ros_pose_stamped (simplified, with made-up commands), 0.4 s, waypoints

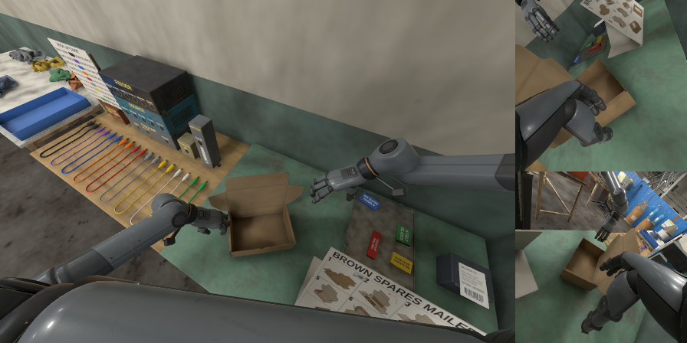R 454 -199 1046, 0 -1 -100, -9 100 -1, 96, tips 17 -11 122, 29 104 124, 6 105 125, -18 105 121. L 345 196 901, 1 1 -100, -24 97 1, 35, tips 17 -21 124, 26 -72 125, 6 -73 124, -15 -73 121. Base. Camera 124 9 1590, 60 7 -80, 12 -99 0
right_pose: {position: {x: 0.4543, y: -0.1994, z: 1.0455}, orientation: {x: 0.044, y: -0.999, z: 0.003, w: 0.000}}
right_gripper: {position: 0.0960}
right_thumb: {thumb_x: 0.0166, thumb_y: -0.0110, thumb_z: 0.1222}
right_index: {index_x: 0.0289, index_y: 0.1043, index_z: 0.1239}
right_middle: {middle_x: 0.0056, middle_y: 0.1051, middle_z: 0.1245}
right_ring: {ring_x: -0.0178, ring_y: 0.1049, ring_z: 0.1207}
left_pose: {position: {x: 0.3454, y: 0.1956, z: 0.9008}, orientation: {x: -0.123, y: 0.992, z: 0.004, w: 0.005}}
left_gripper: {position: 0.0352}
left_thumb: {thumb_x: 0.0167, thumb_y: -0.0208, thumb_z: 0.1235}
left_index: {index_x: 0.0258, index_y: -0.0724, index_z: 0.1249}
left_middle: {middle_x: 0.0056, middle_y: -0.0726, middle_z: 0.1245}
left_ring: {ring_x: -0.0149, ring_y: -0.0728, ring_z: 0.1209}
base: {forward: 0.0000, left: 0.0000, turn_left: 0.000}

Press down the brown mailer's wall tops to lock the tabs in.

right_thumb: {thumb_x: 0.0167, thumb_y: -0.0111, thumb_z: 0.1222}
right_index: {index_x: 0.0286, index_y: 0.1045, index_z: 0.1238}
right_middle: {middle_x: 0.0056, middle_y: 0.1053, middle_z: 0.1245}
right_ring: {ring_x: -0.0180, ring_y: 0.1051, ring_z: 0.1207}
left_pose: {position: {x: 0.3446, y: 0.1974, z: 0.8996}, orientation: {x: -0.123, y: 0.992, z: 0.004, w: 0.005}}
left_gripper: {position: 0.0461}
left_thumb: {thumb_x: 0.0167, thumb_y: -0.0144, thumb_z: 0.1235}
left_index: {index_x: 0.0266, index_y: -0.0795, index_z: 0.1250}
left_middle: {middle_x: 0.0056, middle_y: -0.0796, middle_z: 0.1245}
left_ring: {ring_x: -0.0157, ring_y: -0.0794, ring_z: 0.1209}
